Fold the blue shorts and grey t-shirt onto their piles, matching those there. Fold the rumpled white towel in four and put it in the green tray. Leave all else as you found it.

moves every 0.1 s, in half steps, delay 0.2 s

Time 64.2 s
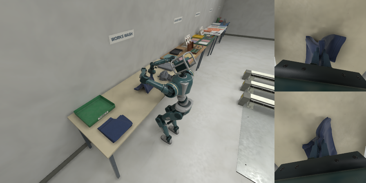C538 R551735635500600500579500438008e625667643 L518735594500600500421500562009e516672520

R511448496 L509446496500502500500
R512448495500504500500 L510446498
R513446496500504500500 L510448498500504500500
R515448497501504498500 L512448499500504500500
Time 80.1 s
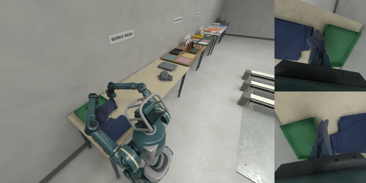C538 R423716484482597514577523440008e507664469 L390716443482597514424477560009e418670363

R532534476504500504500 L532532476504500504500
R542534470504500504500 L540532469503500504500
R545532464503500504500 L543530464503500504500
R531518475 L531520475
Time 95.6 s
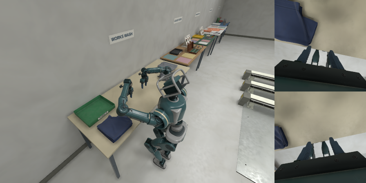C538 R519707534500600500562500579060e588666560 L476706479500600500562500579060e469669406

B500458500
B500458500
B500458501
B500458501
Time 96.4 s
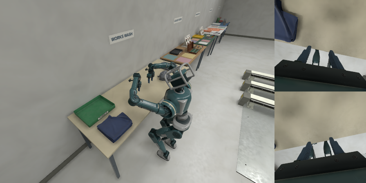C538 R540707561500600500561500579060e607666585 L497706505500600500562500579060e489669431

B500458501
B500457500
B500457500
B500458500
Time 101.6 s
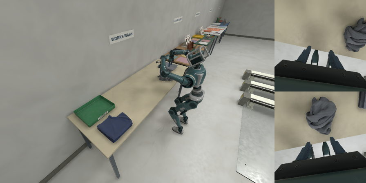C538 R629710674500600500561500579069e696667702 L584707619500600500561500579060e579669546

R532560494
R530560493500500500509
R528562494e519522512
R522562496498500499510e515520510
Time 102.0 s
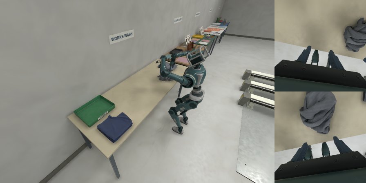C538 R636723673500600500561500579090e702673706 L584706619500600500561500579060e579669546

R520562497e512522508
R515564497500502500506
R511564496
R505562498
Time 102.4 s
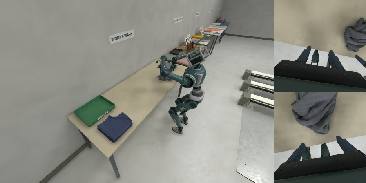C538 R641738672500600500562500579109e706679709 L584707619500600500561500579060e579669546

R504564500
R503564499
R503566499
R501566498
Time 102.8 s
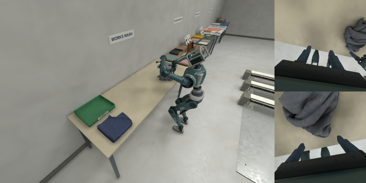C538 R642750672500600500562500578109e706684710 L584706619500600500561500579060e579669546

R501566498e488524501
R501566498e488522501
R503568499
R500564500
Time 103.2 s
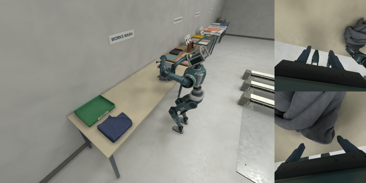C538 R642764671500600500562500578109e704690710 L584706619500600500561500579060e579669546

R500540500
hold
hold
hold
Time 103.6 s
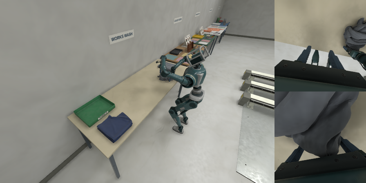C538 R642775671500600500562500578109e701696710 L584707619500600500561500579060e578669546

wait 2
R500500500500500500460
R500500500500500500460
R500500500500500500460
R500500500500500500460
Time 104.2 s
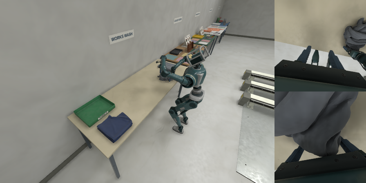C538 R642775671500600500562500578101e701696710 L584706619500600500561500579060e578669546

R500500500500500500490
R500500500500500500490
R500500500500500500490
R500500500500500500490
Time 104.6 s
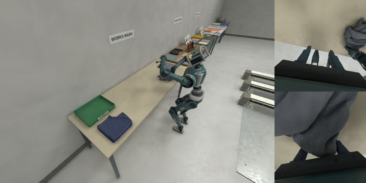C538 R642775671500600500562500578078e701696710 L584706619500600500561500579060e578669546

R500500500500500500490
R500500500500500500490
R500500500500500500490
R500500500500500500490
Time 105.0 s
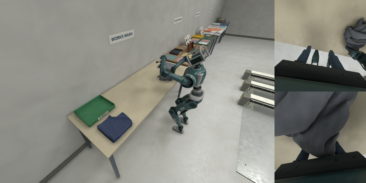C538 R642775671500600500562500578058e701696710 L584706619500600500561500579060e578669546

R500500500500500500490
R500500500500500500490
R500500500500500500490
R500500500500500500490
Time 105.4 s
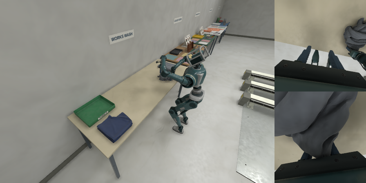C538 R642775671500600500562500578040e701696710 L584706619500600500561500579060e578669546

R500500500500500500490
R500500500500500500490
R500500500500500500490
R500500500500500500490
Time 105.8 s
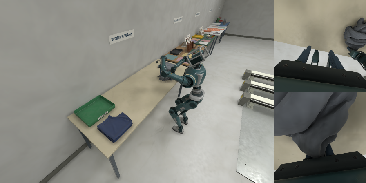C538 R642775671500600500562500578022e701696710 L584706619500600500561500579060e578669546

R500502500500500500492
R500502500500500500493
R500502500500500500494
R500500500500500500494
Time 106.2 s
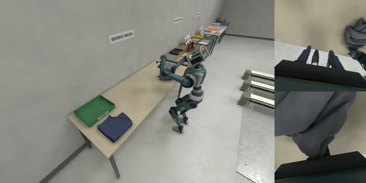C538 R642775671500600500562500578011e701696710 L584706619500600500561500579060e578669546

R500500500500500500495
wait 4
R500498500 L500498500
R500490500e498488499 L500488500e500490500
R500478500e498474499 L500476500e500478500
R500464500e498462499 L500464500e500464500
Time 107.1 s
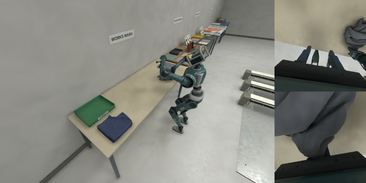C538 R642774671500600500562500578010e702695710 L584706619500600500561500579060e578668546

R500454500e500456500 L500456500e502456501
R500446500e502452501 L500446500e502452501
R500448500e500454500 L500448500e502454501
R500452500e500456500 L500452500e500456500
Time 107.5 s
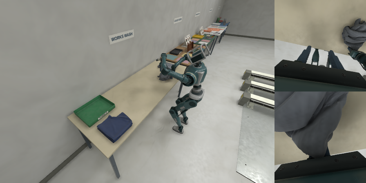C538 R642764671500600500562500578010e702686710 L584696619500600500561500579060e579659546

R500458500e498458499 L500458500e500458500
R500460500e498460499 L500462500e500460500
R500460500e498460499 L500460500e500460500
R500458500e500460500 L500458500e500460500
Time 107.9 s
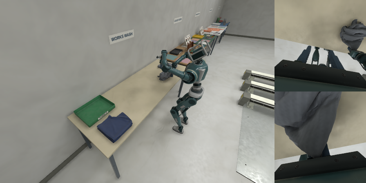C538 R642756671500600500562500578010e702679710 L584688619500600500561500579060e579652547

R500460500e500460500 L500460500e500460500
R500460500e500460500 L500462500e500460500
R499460502e498460499 L500462500e498460499
R499456502e498456499 L500456500e500456500
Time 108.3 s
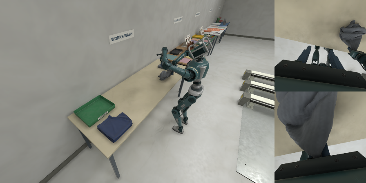C538 R642747671500600500562500578010e702670710 L585679619500600500561500579060e579644547

R500458500e498458499 L500458500e501456498
R501460498e498460499 L500460500e500460500
R500460500e498460499 L500462500e498462499
R500466500e498460499 L500466500e499460497
